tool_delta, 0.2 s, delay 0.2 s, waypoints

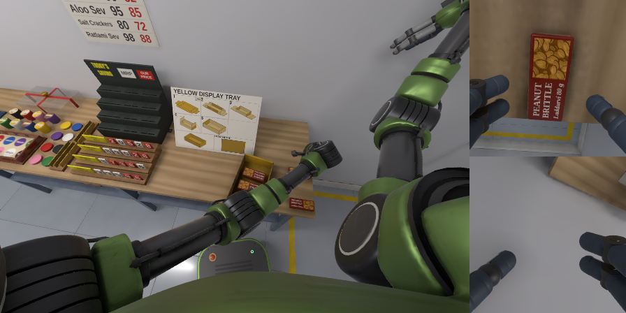R 565 297 614, -29 89 34, -90 -14 -40, 55, tips 0 -37 145, 12 36 146, -12 35 147. L 314 706 373, 0 100 0, 17 0 99, 67, tips 0 43 145, 12 -41 147, -12 -41 147. Base. Camera 769, 0 85 52, 100 0 0

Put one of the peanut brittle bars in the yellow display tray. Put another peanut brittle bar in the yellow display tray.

R500499500500500500501t500500500i500500500m500500500 L500500506500500500498t500498500i500502500m500502500 B500499500
